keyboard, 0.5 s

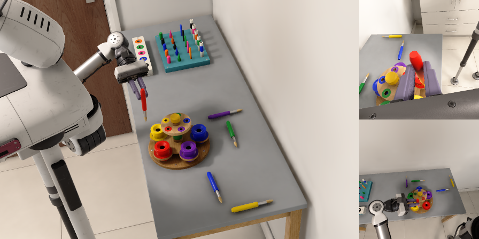R -235 1074 1332, 37 49 -79, -89 -6 -45, 16. Base. Camera 1334, -6 67 74, 100 10 0

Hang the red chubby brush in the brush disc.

> d31 s10 x7
